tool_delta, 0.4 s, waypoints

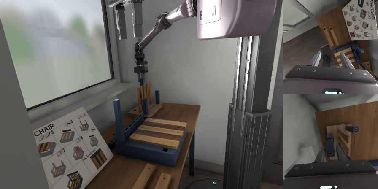R -22 296 1412, 0 100 0, 88 0 -47, 36. L -29 -30 462, 0 100 0, -59 0 81, 63. Base. Camera 546, -2 29 96, 100 7 0

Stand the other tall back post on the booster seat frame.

R500500502500500500500 L500499500500500501500 B500500500
